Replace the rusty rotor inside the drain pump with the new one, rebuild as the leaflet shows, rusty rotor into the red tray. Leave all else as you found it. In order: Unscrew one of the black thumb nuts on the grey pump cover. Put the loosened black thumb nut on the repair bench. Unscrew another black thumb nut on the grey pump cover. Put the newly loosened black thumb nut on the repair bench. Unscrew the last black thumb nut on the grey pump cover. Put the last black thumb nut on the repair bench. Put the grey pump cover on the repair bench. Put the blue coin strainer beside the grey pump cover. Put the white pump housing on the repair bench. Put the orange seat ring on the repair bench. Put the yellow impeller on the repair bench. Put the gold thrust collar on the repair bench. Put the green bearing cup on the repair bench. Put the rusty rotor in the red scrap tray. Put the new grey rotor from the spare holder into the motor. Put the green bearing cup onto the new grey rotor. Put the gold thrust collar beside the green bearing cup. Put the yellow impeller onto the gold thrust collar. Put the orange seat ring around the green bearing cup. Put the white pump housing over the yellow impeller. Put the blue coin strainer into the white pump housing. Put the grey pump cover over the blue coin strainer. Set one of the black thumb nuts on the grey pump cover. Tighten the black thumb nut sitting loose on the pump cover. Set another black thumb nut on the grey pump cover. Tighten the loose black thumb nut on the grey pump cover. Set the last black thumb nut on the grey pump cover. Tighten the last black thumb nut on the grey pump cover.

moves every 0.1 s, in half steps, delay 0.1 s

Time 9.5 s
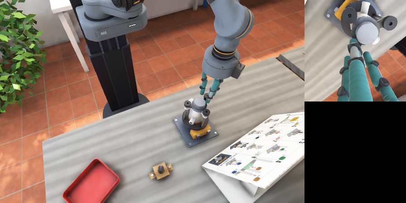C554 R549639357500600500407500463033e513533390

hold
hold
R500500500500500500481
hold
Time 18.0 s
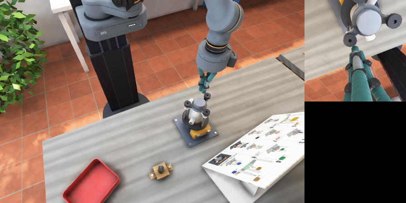C554 R552639365499600500428499431002e515531395

R543502432
R501500422
R470498442
R458498478
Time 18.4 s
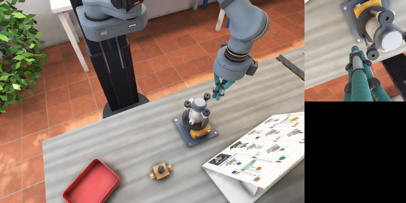C554 R556640352499600501428500431002e516539386

R476500504
R510500514
R526500522
R522500536
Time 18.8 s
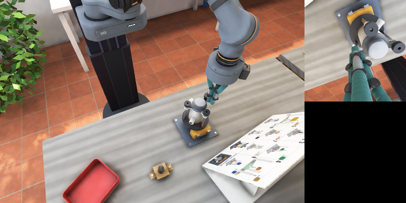C554 R553640352500600500428500431002e515537387

R504500544
R484500542
R468500536
R464500526
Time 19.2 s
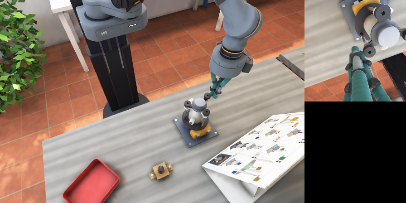C554 R553640361501600499428500431002e515532392

R466500518
R458500504
R460500484
R470500466
